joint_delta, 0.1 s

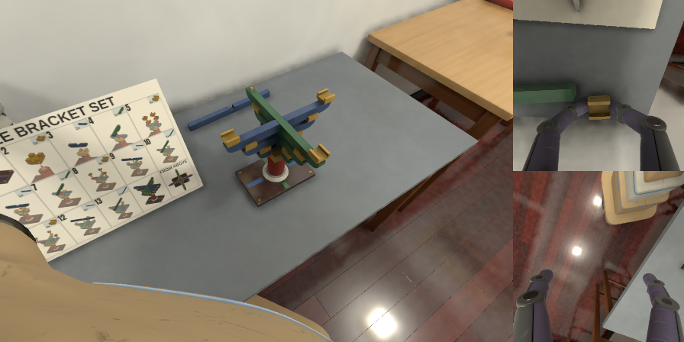R joints 144 49 -126 113 -84 32 68, 339 -363 319, 0 0 -100, 21 98 0, 126, tips 0 -74 146, 0 74 147. L joints 70 72 -121 36 -41 28 44, 246 763 20, 7 13 -99, -87 50 0, 25, tips 0 22 145, 0 -19 146. Torso joints 507. Base. Head 23 54. Camera 87 30 606, 53 22 -82, 39 -92 0

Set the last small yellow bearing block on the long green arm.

Ri500500500 L559523496525451475465485t500488496i500516494 B500500500
